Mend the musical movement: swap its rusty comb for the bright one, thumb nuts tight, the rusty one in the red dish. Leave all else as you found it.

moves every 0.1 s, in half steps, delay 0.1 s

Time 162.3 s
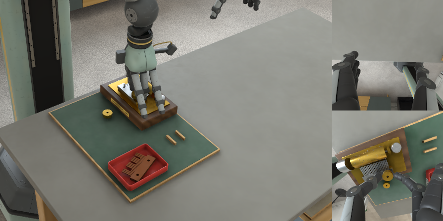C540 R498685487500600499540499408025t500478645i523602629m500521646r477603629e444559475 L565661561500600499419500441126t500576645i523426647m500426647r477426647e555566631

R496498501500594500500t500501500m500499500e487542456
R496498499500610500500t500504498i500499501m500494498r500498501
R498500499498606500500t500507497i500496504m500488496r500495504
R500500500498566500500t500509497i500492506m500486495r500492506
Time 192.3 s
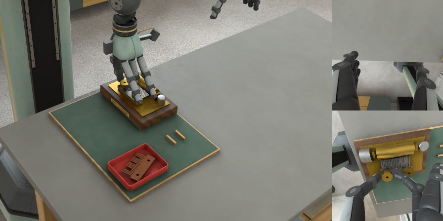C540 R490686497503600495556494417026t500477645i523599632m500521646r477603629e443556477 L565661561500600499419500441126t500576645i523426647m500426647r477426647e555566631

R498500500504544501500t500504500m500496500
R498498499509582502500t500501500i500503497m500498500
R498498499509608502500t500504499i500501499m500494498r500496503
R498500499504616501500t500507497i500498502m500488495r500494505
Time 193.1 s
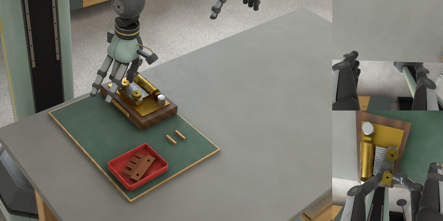C540 R490686497500600500433500426019t500480644i523594637m500517646r477596635e440566467 L565661561500600499419500441126t500576645i523426647m500426647r477426647e555566631

R498498500500616500500i500497502m500487495r500493504
R498500500500616500500r500494504e498530484
R498500500500618500500r500493504
R499498502499618502500r500493504
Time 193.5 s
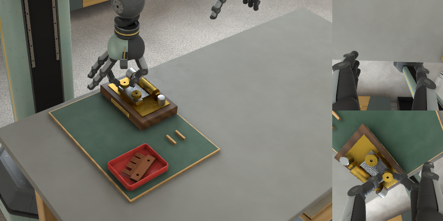C540 R490686497500600500400500504019t500481645i523586642m500517646r477588640e438572462 L565661561500600499419500441126t500576645i523426647m500426647r477426647e555566631

R499498502500618502500e497528486
R498500500500618500500
R498498500502616501500i500502499r500497501
R498498500507618504500
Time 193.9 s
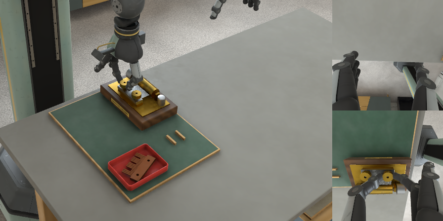C540 R490686497500600501440499580019t500481644i523587642m500517646r477582644e436578458 L565661561500600499419500441126t500576645i523426647m500426647r477426647e555566631

R498500500509616504500e482534480
R498500500507618502500r500498501
R498498500504616501500
R498500500502618500500e486528487
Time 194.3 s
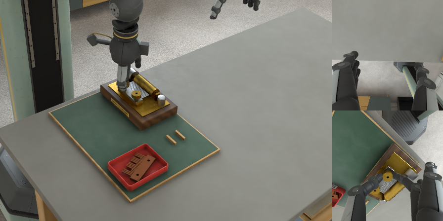C540 R490686497502600507523493597019t500481644i523588640m500517646r477579645e432586454 L565661561500600499419500441126t500576645i523426647m500426647r477426647e555566631

R496500501502616500500
R496500501501616498500
R498500500501618498500e494526493
R498500500501618498500
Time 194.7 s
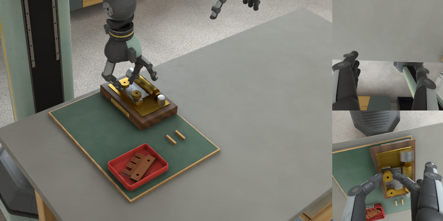C540 R490686497508600504589491544019t500481644i523588640m500518646r477578645e429592451 L565661561500600499419500441126t500576645i523426647m500426647r477426647e555566631

R498500500500616498500e512508505
R498500500500614498500e523480517
R498500500498590500500
R498500500500548500500
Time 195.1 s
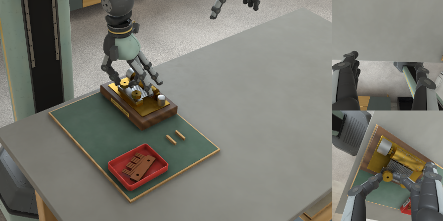C540 R490686497510599496592489463019t500481644i523588640m500517646r477578645e431593452 L565661561500600499419500441126t500576645i523426647m500426647r477426647e555566631

R498500499
hold
hold
R498500499498494500500t500504499m500492498e505490505
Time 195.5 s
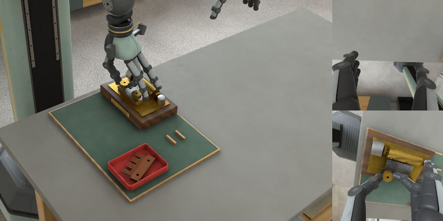C540 R490686497509599496587490451019t500481644i523588640m500517646r477578645e432592453 L565661561500600499419500441126t500576645i523426647m500426647r477426647e555566631

R498500499498486500500t500501500m500499500e500478502
R498500499500482498500t500499500m500501500e499474504
R498500499500472498500
R498498499500436500500t500499500m500501500
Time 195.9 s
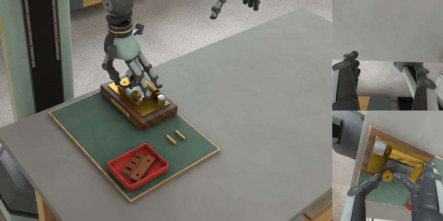C540 R490686497510599496591489460021t500479645i523588640m500518646r477578645e433589453 L565661561500600499419500441126t500576645i523426647m500426647r477426647e555566631

R498498499502402500500t500499500m500502500e484484494
R498498499502386500500t500496500m500504500
R498498500500384502500
R498498500499382502500i500502499r500503499e509476512
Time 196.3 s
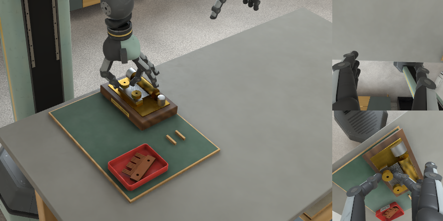C540 R490686496510599503595490530026t500477645i523588640m500521646r477578645e430585452 L565661561500600499419500441126t500576645i523426647m500426647r477426647e555566631

R500498500497382503500i500507495m500502500r500513493
R500498500498382500500t500499500i500506496r500517490e513486511
R498498500500382500500i500510492r500517489
R496498501498382499500r500512491
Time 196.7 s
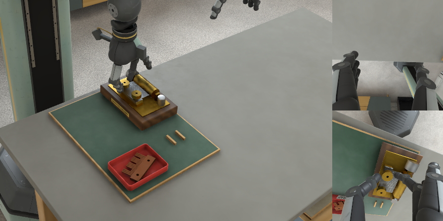C540 R490686497503600507537493593030t500475645i523594637m500523646r477591638e432581455 L565661561500600499419500441126t500576645i523426647m500426647r477426647e555566631

R499498502493382498500i500506495r500508493e529464532
R499498502491382496500i500505496r500505495
R499498502493384496500r500504497
R496498501497382497500i500502498e515468525
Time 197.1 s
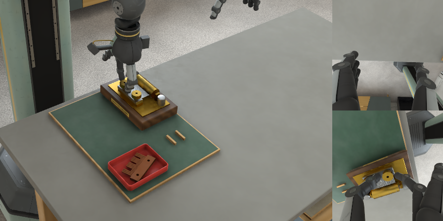C540 R490686497499600502451498587031t500475645i523601630m500523646r477601630e437574460 L565661561500600499419500441126t500576645i523426647m500426647r477426647e555566631

R496498499500384498500
R498498499500382498500i500501499
R498498500500382498500i500503498e511470526
R499498502501382498500
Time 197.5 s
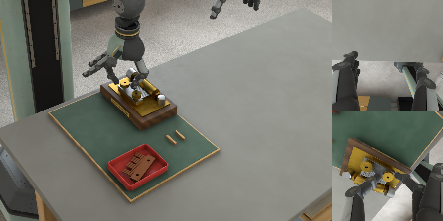C540 R490686497499600500402499518031t500475645i523600631m500523646r477603629e439568465 L565661561500600499419500441126t500576645i523426647m500426647r477426647e555566631

R498498500501384498500i500502498
R498498500500386498500e509472529
R498498499500384498500
R498498500500382500500
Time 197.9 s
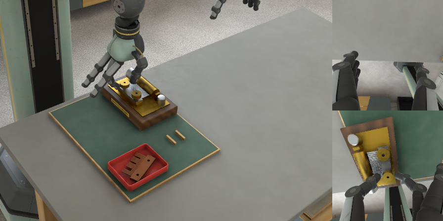C540 R490686497500600500424500436031t500475645i523603629m500523646r477603629e441561471 L565661561500600499419500441126t500576645i523426647m500426647r477426647e555566631

R496498501500384500500
R496498501500384498500e503498505
R498498500498384499500e498514486
R496500501493384498500
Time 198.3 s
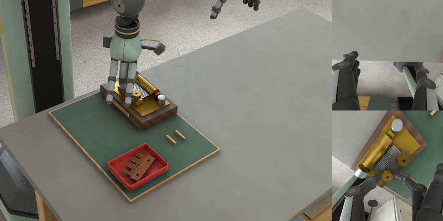C540 R490685497500600499500499400031t500475645i523603629m500523646r477603629e442557475 L565661561500600499419500441126t500576645i523426647m500426647r477426647e555566631

R496500501490390494500
R497498503493430496500
hold
hold
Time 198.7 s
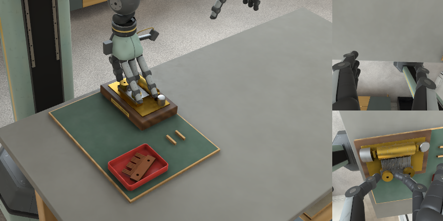C540 R490686497504600494560493420031t500475645i523603629m500523646r477603629e443556478 L565661561500600499419500441126t500576645i523426647m500426647r477426647e555566631

hold
hold
R498498500500500500500
R499498502500502500500t500504500m500497500
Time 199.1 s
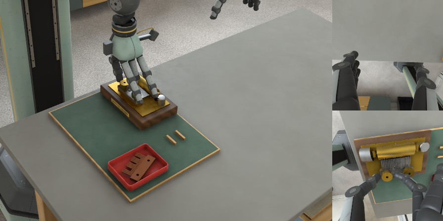C540 R490686497504600495560493420031t500475645i523603629m500523646r477603629e443556478 L565661561500600499419500441126t500576645i523426647m500426647r477426647e555566631

R498498500500508500500t500505500m500495500
R498498500502516501500t500505500
R498498500502520501500t500505500m500495500
R498500499504542501500t500502499i500499501m500497499
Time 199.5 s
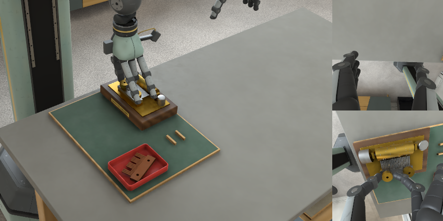C540 R490686497503600495553494415023t500479645i523603629m500519646r477603629e443556477 L565661561500600499419500441126t500576645i523426647m500426647r477426647e555566631

R498500499509582502500t500505499i500496503m500493498r500498502
R498498499509608504500t500508497i500494505m500488496r500495504
R498498499505616503500t500509497i500494505m500487495r500492506
R498498500500616502500t500510496i500494505m500486495r500493506
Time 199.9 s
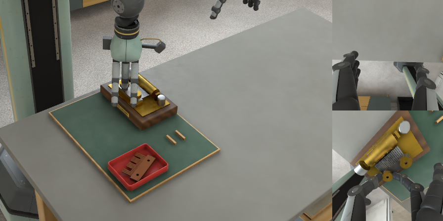C540 R490686497500600500493500400019t500480645i523599632m500517646r477599632e441561471 L565661561500600499419500441126t500576645i523426647m500426647r477426647e555566631

R498498500498616500500i500494505r500494505
R497498503498618500500t500510497i500493505r500493505e495528479
R497498503500618500500i500493504
R498498500500616500500i500493504
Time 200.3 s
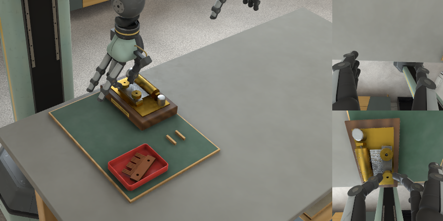C540 R490686497500600500418500442018t500481645i523592638m500517646r477591638e439567465 L565661561500600499419500441126t500576645i523426647m500426647r477426647e555566631

R498498500500616500500i500493504r500495503e496526484
R499500502500616502500i500493504r500495503
R499500502499616502500i500493504r500495503
R499498502498618500500i500494503r500496502
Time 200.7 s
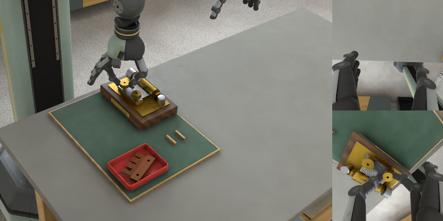C540 R490686497499600501403499526018t500481645i523584642m500517646r477586642e438574461 L565661561500600499419500441126t500576645i523426647m500426647r477426647e555566631

R499498502500618500500e494528485
R498500500502618501500
R500500500507616504500i500498501r500498501
R500498500509616504500
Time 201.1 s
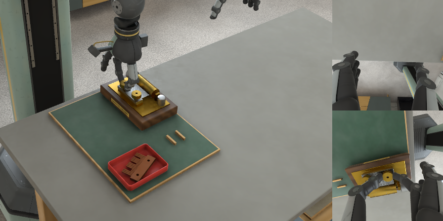C540 R490686497500600502459498591018t500481645i523579645m500517646r477582643e436580457 L565661561500600499419500441126t500576645i523426647m500426647r477426647e555566631

R498500500507616502500e478530479
R498500500504618499500
R498498500502618500500
R498500500502618500500e486528487
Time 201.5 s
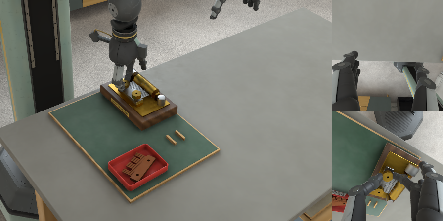C540 R490686497503600507543493590018t500481645i523578645m500517646r477581644e431587453 L565661561500600499419500441126t500576645i523426647m500426647r477426647e555566631

R498500500503618497500
R498500500501618496500
R498500500500618498500e507518502
R498500500500616498500e512506505
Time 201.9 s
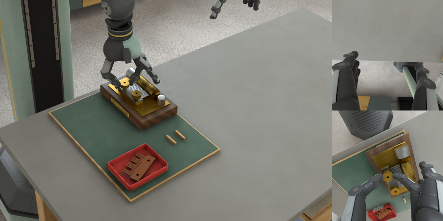C540 R490686497510600503597490524018t500481645i523578645m500517646r477581644e428594450 L565661561500600499419500441126t500576645i523426647m500426647r477426647e555566631

R498500500500614498500e520484513
R498500500500592500500
R498500500500548500500
R498500499
